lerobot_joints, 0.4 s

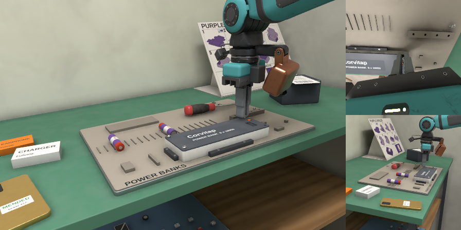R joints 4 -17 122 0 75 163, 473 -24 901, 1 1 -100, 22 -97 0, 7. Camera 25 431 1106, 82 -47 -32, -51 -86 -5
{"j1.pos": 3.6, "j2.pos": -17.1, "j3.pos": 122.0, "j4.pos": 0.4, "j5.pos": 74.8, "j6.pos": 163.4, "grip.pos": 7}

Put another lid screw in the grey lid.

{"j1.pos": 3.6, "j2.pos": -17.6, "j3.pos": 122.2, "j4.pos": 0.0, "j5.pos": 75.5, "j6.pos": 134.9, "grip.pos": 20}
